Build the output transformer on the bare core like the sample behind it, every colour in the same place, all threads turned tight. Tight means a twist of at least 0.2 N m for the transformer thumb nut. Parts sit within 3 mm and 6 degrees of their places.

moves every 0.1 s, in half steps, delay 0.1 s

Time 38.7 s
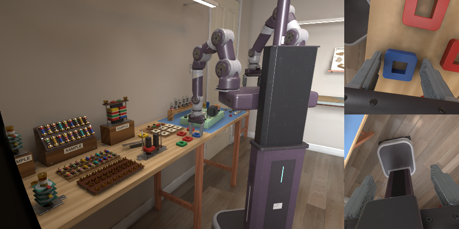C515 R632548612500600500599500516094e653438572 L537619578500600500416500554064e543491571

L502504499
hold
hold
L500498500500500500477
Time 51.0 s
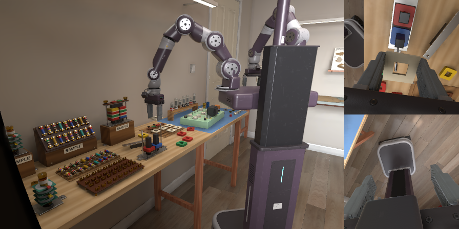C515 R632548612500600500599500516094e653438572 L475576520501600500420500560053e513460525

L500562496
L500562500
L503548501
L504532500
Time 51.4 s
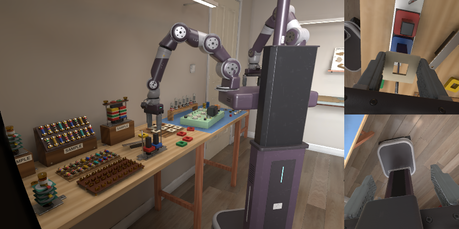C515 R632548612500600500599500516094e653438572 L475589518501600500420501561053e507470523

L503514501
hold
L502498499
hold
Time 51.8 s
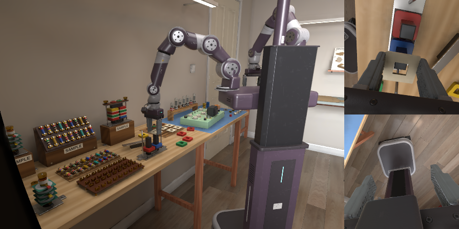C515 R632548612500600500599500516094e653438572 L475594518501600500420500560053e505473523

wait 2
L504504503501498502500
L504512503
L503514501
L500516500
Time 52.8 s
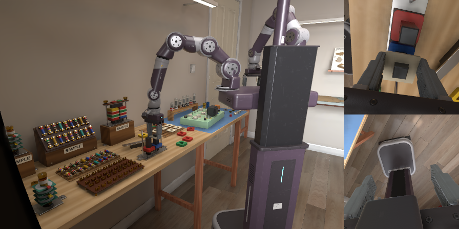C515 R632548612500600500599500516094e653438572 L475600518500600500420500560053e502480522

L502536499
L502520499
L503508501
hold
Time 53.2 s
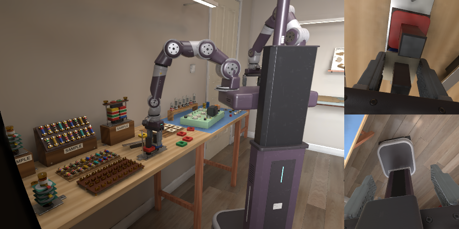C515 R632548612500600500599500516094e653438572 L475610518500600500420500560053e500487522

hold
hold
L500498500500500500512
hold
hold
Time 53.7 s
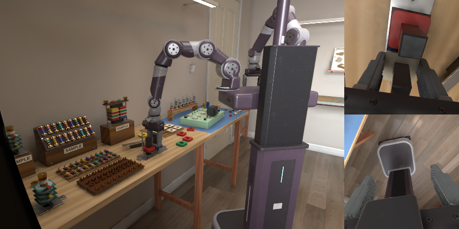C515 R632548612500600500599500516094e653438572 L475610518500600500420500560055e500487522

hold
L502490499
L502474499
L503452501
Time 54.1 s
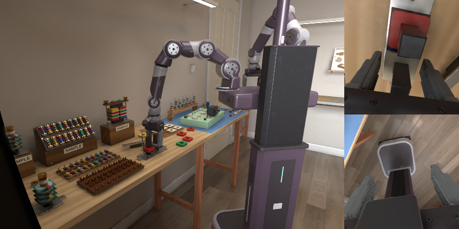C515 R632548612500600500599500516094e653438572 L475610519500600500420500560065e500487522

L504432500
L503414501
L502402504
L502410517
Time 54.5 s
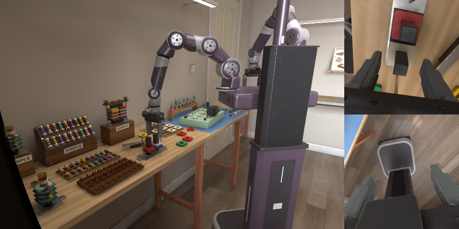C515 R632548612500600500599500516094e653438572 L475596518499600500420499560065e505474523

L501430538
L495456563
L494482586
Re500502500 L492500600e489502563
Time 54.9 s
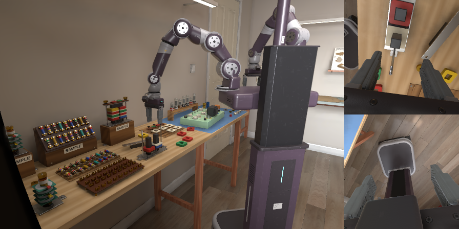C515 R633548612500600500599500516094e653438572 L474580526499600500420500560065e511463529

L493512604e486514565
L494522601e487524564
L494532599e485536563
L492540596e483544564
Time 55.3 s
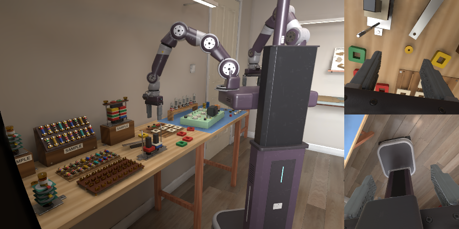C515 R632548612500600500599500516094e653438572 L473583549500600499420501560065e509465543

L493546593501498502500e484548562
L494550590
L494552590
L494554588
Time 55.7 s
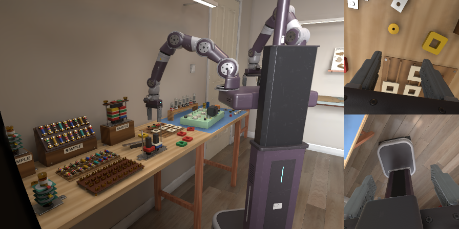C515 R632548612500600500599500516094e653438572 L471593569500600499419501559065e506476557

L495556585
L495560572
L495562554
L497556535
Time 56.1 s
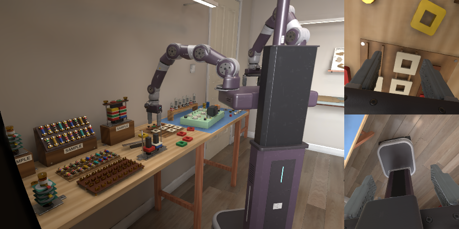C515 R632548613500600500599500516094e653438572 L469605587500600499419501559065e505490569

L501540520
L502522508
L503508501
hold
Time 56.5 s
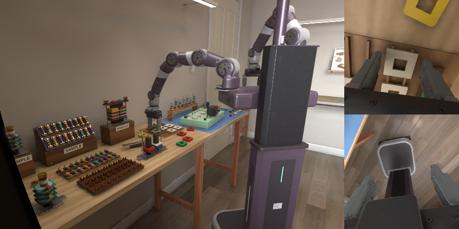C515 R632548612500600500599500516094e653438572 L469615593500600499419500559065e504500572

hold
hold
hold
L502498499
L502502499502502499500
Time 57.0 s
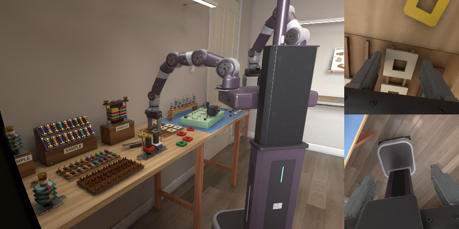C515 R632548612500600500599500516094e653438572 L469615593500600500419500559065e504500572

L503506501
L504508500
L504508500
L504508498
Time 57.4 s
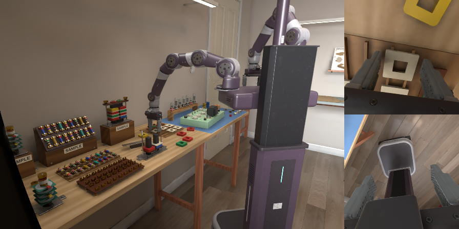C515 R632548612500600500599500516094e653438572 L469617593500600500420500560065e504502572

L502506499
L502502499
hold
L502498499500500500478
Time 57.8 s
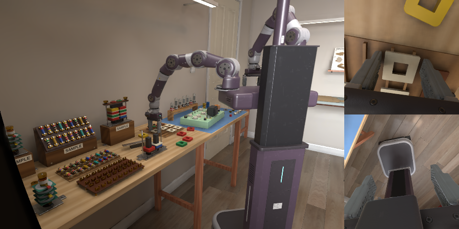C515 R632548612500600500599500516094e653438572 L469619593500600500420500560065e504503572

hold
hold
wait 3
L503482496
L502464495
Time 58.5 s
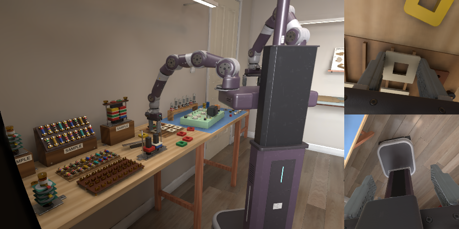C515 R632548612500600500599500516094e653438572 L469619593500600500420500560053e504504572

L502446481
L502434463
L501438435
L501448412
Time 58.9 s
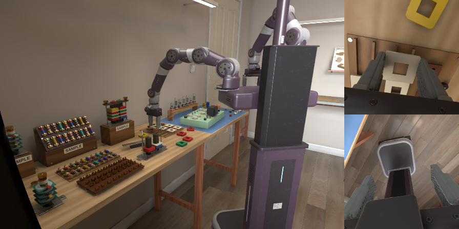C515 R632548613500600500599500516094e653438572 L469608589500600501420499560053e504493569

L499452404
L500454402
L500456402
L500456402
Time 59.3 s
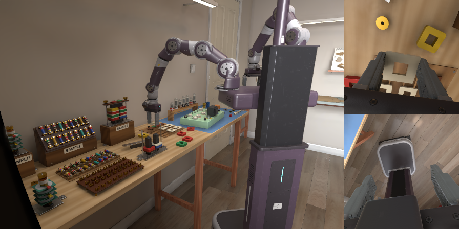C515 R632548612500600500599500516094e653438572 L468598570500600501420499560053e504480557

L498454403498502501500
L498454403
L499454400
L499456400
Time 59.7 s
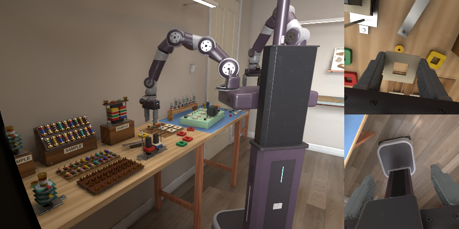C515 R632548612500600500599500516094e653438572 L468588549499600501420499560053e505471543

L499464400
L498472398
L498482396
L496492397
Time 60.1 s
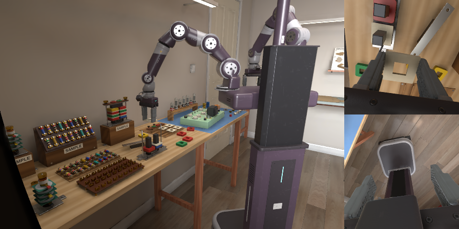C515 R632548612500600500599500516094e653438572 L467580527500600501420499560053e508466529

L499512413
L500532433
L499550462
L500556487
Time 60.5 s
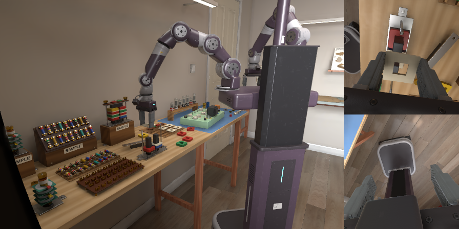C515 R632548612500600500599500516094e653438572 L466583508500600501420499560053e507469517

L503548496
L502532499
L502514499
hold
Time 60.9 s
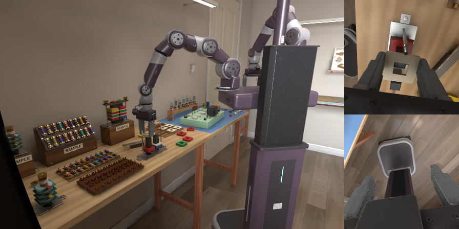C515 R632548612500600500599500516094e653438572 L466593507500600500420500560053e504477515

L503498501
hold
hold
hold
L503506501499500498500
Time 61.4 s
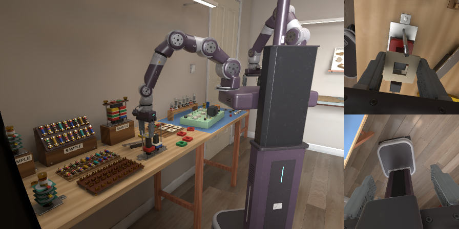C515 R632548612500600500599500516094e653438572 L466594507500600500420500560053e504477515

L503512501
L503514501
L503516501
L502526499
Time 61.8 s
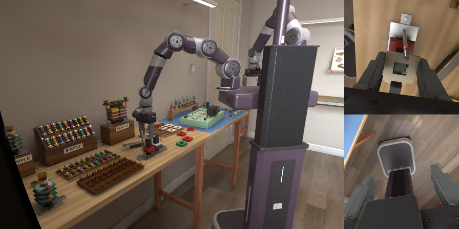C515 R632548612500600500599500516094e653438572 L466596507501600500420501561053e503479516

L502538499
L503548501
L500548500
L502536499
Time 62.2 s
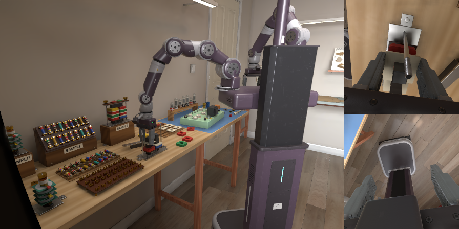C515 R632548612500600500599500516094e653438572 L466603507501600500420501560053e500486515

L502520499
L501508502
hold
hold
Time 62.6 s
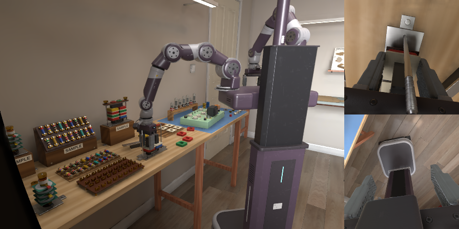C515 R632548612500600500599500516094e653438572 L466610507500600500420500560053e499491515

L502500499
L502500499500500500512
hold
L503496501
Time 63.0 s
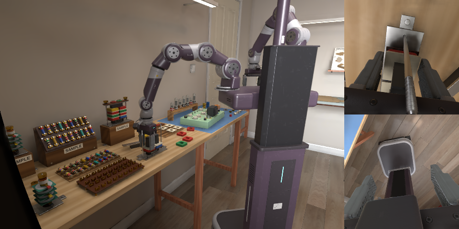C515 R632548612500600500599500516094e653438572 L466610507500600500420500561065e499491514

L503480501
L503462501
L503438501
L503420501
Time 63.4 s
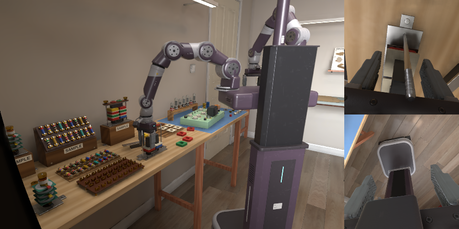C515 R632548612500600500599500516094e653438572 L466607507500600500420500560065e500488515

L504404503
L508402507
L527420522500498500500
L545444540
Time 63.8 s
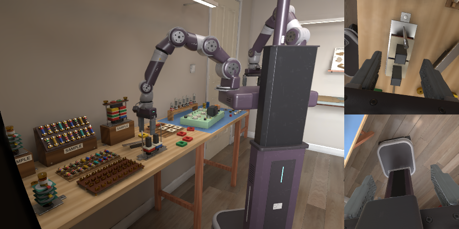C515 R632548612500600500599500516094e653438572 L467587507500600500420500560065e506472517

L562472558499498498500
L573492571
L578504575502496499500
Re500502500 L579510574e508482543
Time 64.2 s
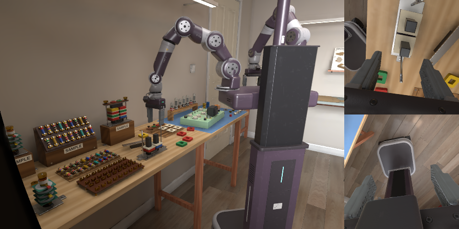C515 R632548612500600500599500516094e653438572 L479580519499600499419500559065e513461524

L579520573501498497500
L575530570501498497500
L572542569502496499500
Re501500502 L571548565e503536556
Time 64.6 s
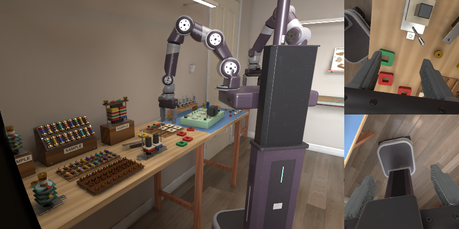C515 R632548612500600500599500516094e653438572 L495585535500600499418501557065e514460535

Re500498500 L567552563500498500500e529550555
L563556560500498500500
L562560556500498500500
L558562554500498500500
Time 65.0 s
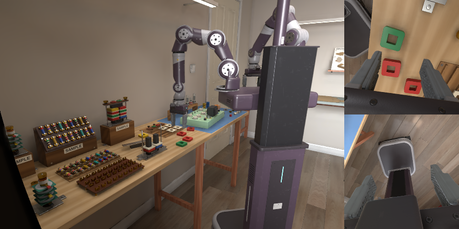C515 R632548612500600500599500516094e653438572 L510597549500600500417500555065e516470547

L547566546
L536566531
L522552518
L513534509
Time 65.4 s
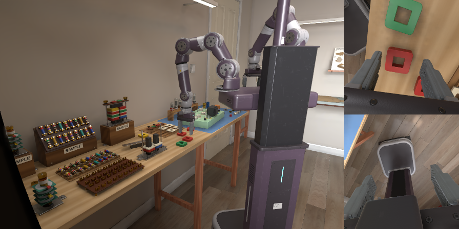C515 R632548612500600500599500516094e653438572 L520611559500600499416501554065e517484561

L506516504
Le611510440
Le610504439
Le610504439
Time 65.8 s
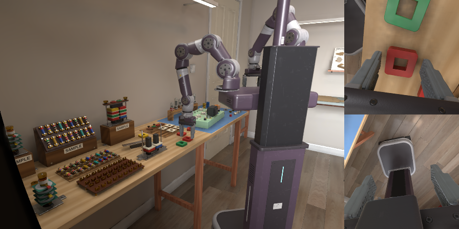C515 R632548612500600500599500516094e653438572 L521616561500600499416500555065e517489563

Le610504439
Le611504440
Le611504440
Le611504440
Le611504440
Le612504438
Le612502438
L503498496
Le612502438
L502498499e613502439
hold
Le611502440
Le611502440
Le611502440
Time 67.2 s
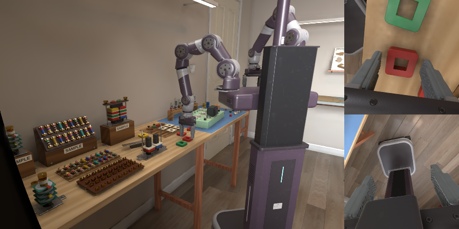C515 R632548612500600500599500516094e653438572 L521616560500600500416500555065e516489563

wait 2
L502500499
L501504497
L501506497503500501500
L501508497
L501508497
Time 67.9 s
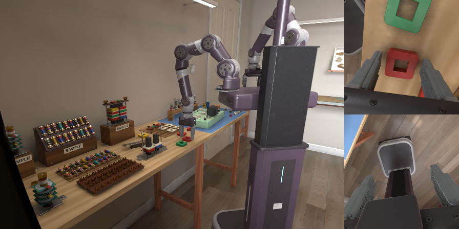C515 R632548612500600500599500516094e653438572 L521617560500600501416500555065e516490563

L500506500
L500506500
L502508499
L502506499
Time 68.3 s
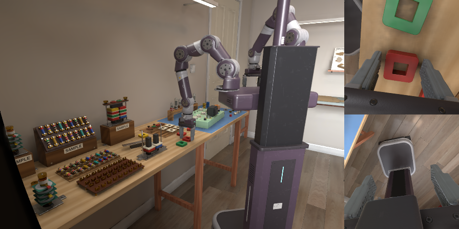C515 R632548612500600500599500516094e653438572 L521620560500600501416500555065e515492562

L502502499
hold
L502498499500500500476
hold
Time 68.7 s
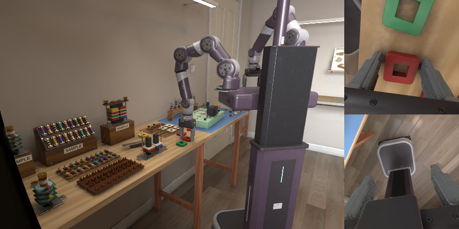C515 R632548612500600500599500516094e653438572 L521620560500600501416500555062e515493563

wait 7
L502500499
hold
hold
L502484499
L502466499
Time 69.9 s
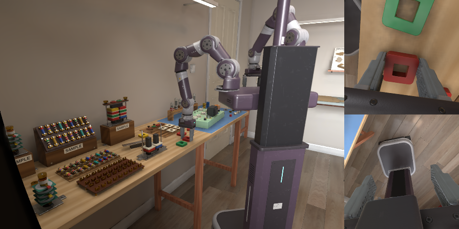C515 R632548612500600500599500516094e653438572 L521620560500600501416500555051e515493563

L500444496
L493424490
L487412482
L479408475497502499500
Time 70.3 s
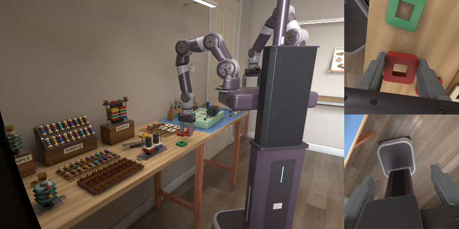C515 R632548612500600500599500516094e653438572 L520609559500600501416499555051e518481560

Re500502500 L474406470e520410459
L470408470
L462416463500502500500
L453428454
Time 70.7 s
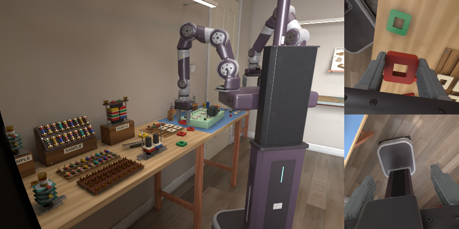C515 R632548612500600500599500516094e653438572 L514588554500600500417500555051e523462550

L441448444500502500500
L432468435
L426484432498504501500
L425494430
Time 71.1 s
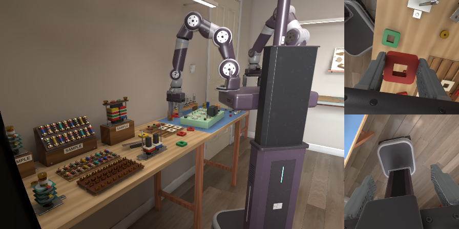C515 R633548612500600500599500516094e653438572 L501577542500600501418499557051e526454538

L427498434498504501500
L430498436
L437500440498502501500
L444506445498502501500
